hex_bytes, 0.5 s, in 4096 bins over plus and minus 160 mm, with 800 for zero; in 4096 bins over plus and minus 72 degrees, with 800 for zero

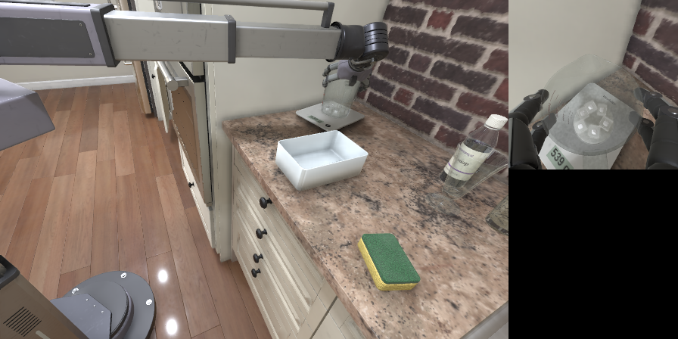R 326 263 831, 15 62 77, 98 0 -18, 113, tips 19 -67 147, 18 62 147, -18 57 147, -18 -60 147. Camera 1313, 4 63 78, 100 -7 0

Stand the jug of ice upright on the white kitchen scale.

7E37F97E28008008000F88026E67D48009B77FD80098F8018006517FA
